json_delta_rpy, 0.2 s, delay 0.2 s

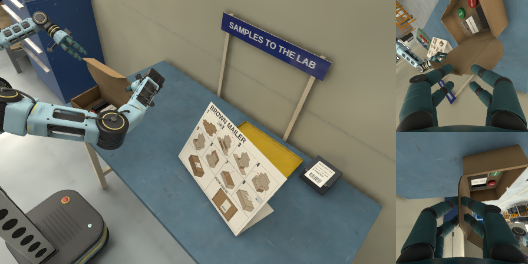R 559 -151 187, 9 69 -71, -98 17 4, 0, tips 19 -9 130, 19 5 130, -19 10 130, -19 -4 129. L 523 180 250, 18 -85 -50, 56 51 -65, 30, tips 19 23 130, 19 -24 131, -19 -23 131, -19 23 131. Base. Camera -13 -930 956, 55 40 -73, 63 -77 6

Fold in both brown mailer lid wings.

{"left": {"position": {"x": 2.7, "y": 5.4, "z": -4.5}, "rotation": {"roll": 3.8, "pitch": -5.2, "yaw": -5.0}}}
